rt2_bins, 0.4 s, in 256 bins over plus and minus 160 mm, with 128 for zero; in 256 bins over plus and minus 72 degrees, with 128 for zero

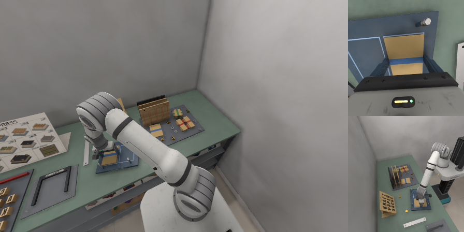R 514 358 893, 0 0 -100, 23 97 0, 95. Base. Camera -3 116 1644, 64 -29 -71, -42 -91 0

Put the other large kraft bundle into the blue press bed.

0 127 121 145 128 128 128 34 128 128 128
